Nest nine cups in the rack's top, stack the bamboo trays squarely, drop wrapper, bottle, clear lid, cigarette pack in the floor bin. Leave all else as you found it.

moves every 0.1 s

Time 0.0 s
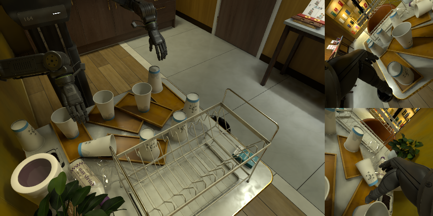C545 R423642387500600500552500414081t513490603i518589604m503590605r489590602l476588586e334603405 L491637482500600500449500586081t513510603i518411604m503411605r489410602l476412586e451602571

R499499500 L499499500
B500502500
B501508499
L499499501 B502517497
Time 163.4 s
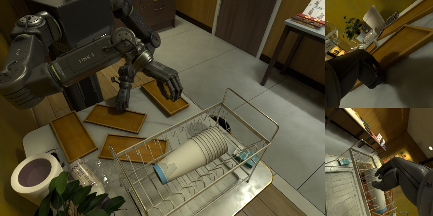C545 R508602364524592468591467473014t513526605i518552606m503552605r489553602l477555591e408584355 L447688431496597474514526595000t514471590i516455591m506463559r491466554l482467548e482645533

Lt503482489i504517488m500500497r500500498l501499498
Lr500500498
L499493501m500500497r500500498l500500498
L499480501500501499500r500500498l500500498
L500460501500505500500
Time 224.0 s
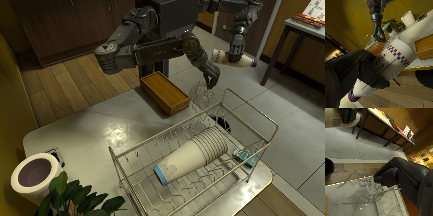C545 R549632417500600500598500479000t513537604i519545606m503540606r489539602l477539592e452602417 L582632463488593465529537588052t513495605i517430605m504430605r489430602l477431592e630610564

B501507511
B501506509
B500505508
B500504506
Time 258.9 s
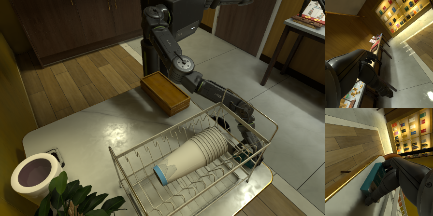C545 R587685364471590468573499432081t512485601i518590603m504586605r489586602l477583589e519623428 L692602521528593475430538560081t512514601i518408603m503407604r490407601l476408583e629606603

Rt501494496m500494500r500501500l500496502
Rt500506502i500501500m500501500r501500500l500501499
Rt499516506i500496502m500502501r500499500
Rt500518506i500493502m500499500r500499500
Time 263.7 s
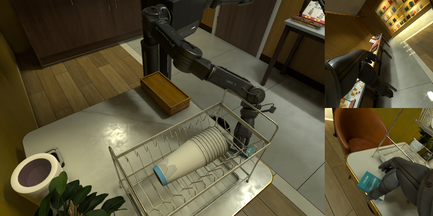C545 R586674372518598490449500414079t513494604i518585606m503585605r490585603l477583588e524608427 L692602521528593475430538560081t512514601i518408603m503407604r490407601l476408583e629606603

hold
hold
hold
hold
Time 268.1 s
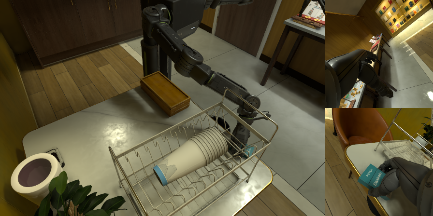C545 R586685372518598489449500414056t513506605i517574605m503573605r490575603l478569593e526615430 L692602521528593475430538560081t512514601i518408603m503407604r490407601l476408583e629606603

Rt500505500i500496500m500495500r500496500l499500499
Rt500501500i500499500m500496500r500496500
Rt500506500i500497500m500499500r500495500l499499499
Rt500512499i500494500m500498499l500498500
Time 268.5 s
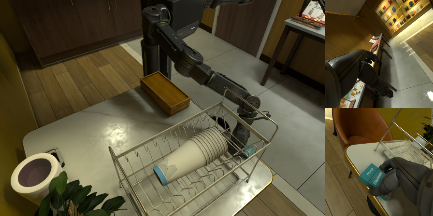C545 R586685372517598489449500414051t513508605i517572605m503571606r490569603l477569592e526615430 L692602521528593475430538560081t512514601i518408603m503407604r490407601l476408583e629606603

Rt501517498i500492500m500497499
Rm500496499r500498499
Rt500516498i500490499m500494499l500498500
Rt500515498
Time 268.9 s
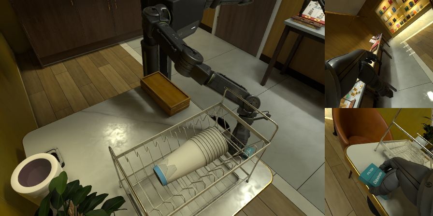C545 R586685372518598489449500414049t513509604i517571605m503570605r490568602l477567592e526615430 L692602521528593475430538560081t512514601i518408603m503407604r490407601l476408583e629606603

hold
Ri500491500m500495500
hold
hold
R498486501500498500500
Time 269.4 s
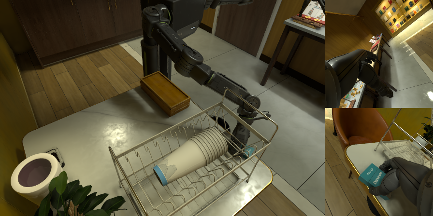C545 R586685372518598489449500414049t513509604i518571605m503570605r490568602l477567592e526615430 L692602521528593475430538560081t512514601i518408603m503407604r490407601l476408583e629606603

R498471501500494500500
R498451501500485501500e474467481
R499441503501474501500e464458479
R499444514501466502500
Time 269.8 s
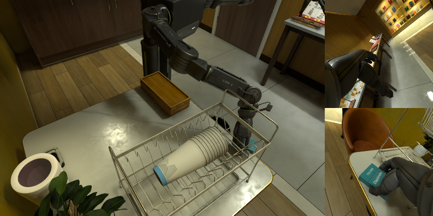C545 R586672373518598491462499407049t513509604i518571605m503570605r490568602l477567592e518605424 L692602521528593475430538560081t512514601i518408603m503407604r490407601l476408583e629606603

R501456529501461503500
R502475548500460504500
R504491562500459503500
R505501571500459503500e475492495
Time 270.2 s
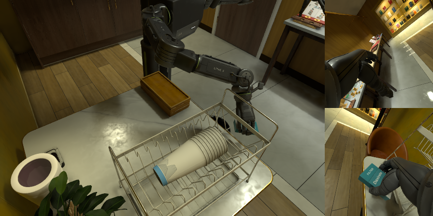C545 R586661386516599499507498400049t513509604i518571605m503570605r490568602l477567592e505596419 L692602521528593475430538560081t512514601i518408603m503407604r490407601l476408583e629606603

R505506575500459503500e483495497
R505507576500459503500e491495499
R506507577499458503500t499516498r500498500 Le501501498
R506507577499458503500
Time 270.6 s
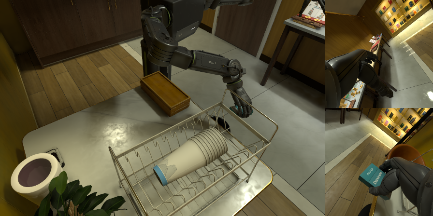C545 R589663412511599505553498415049t513509604i518571605m503570605r490568602l477567592e500594418 L692602521528593475430538560081t512514601i518408603m503407604r490407601l476408583e630607603

R505507577499458503500
R505507578499459503500
R506507578498459502500
R506507578498459502500
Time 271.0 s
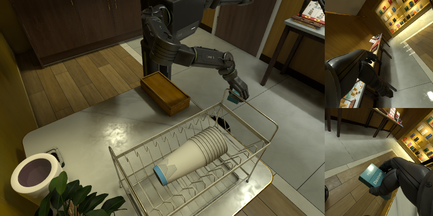C545 R590665438505600506586499449049t512509604i518571605m503570605r490568602l477567592e503594419 L692602521528593475430538560081t512514601i518408603m503407604r490407601l476408583e630606603

R506507577498458501500e528497507
R505507577498458501500e535495511
R505508578498458501500
R505510578498459501500
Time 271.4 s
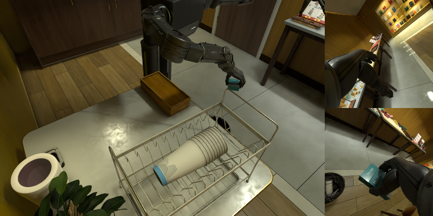C545 R593668464501600504600499496049t512509604i518571605m503570605r490568602l477567592e513593422 L692602521528593475430538560081t512514601i518408603m503407604r490407601l476408583e629606603

R505513577498459500500
R504522573498461500500e550503526
R503534568498464499500e551511530
R503548557499470499500e541535527 Le501501498
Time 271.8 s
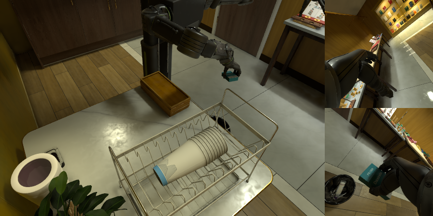C545 R594675489499600501591501541049t512509604i518571605m503570605r490568602l477567592e530594430 L692602521528593475430538560081t512514601i518408603m503407604r490407601l476408583e629606603

R502561544499476499500e525561521
R501570528500485499500e508578516
R500575515500492499500e499577516
R499578507e492574519
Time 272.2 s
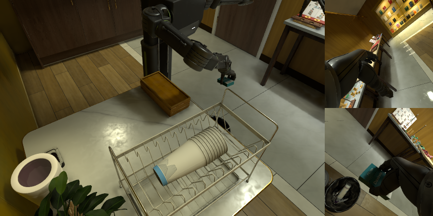C545 R596697500500600500580500560049t512509604i518571605m503570605r490568602l477567592e536615436 L693602521528593475430537560081t512514601i518408603m503407604r490407601l476408583e630606603

R498579503e493566523
R498579502e496557528
R498579501e500550534
R499578500e504544539
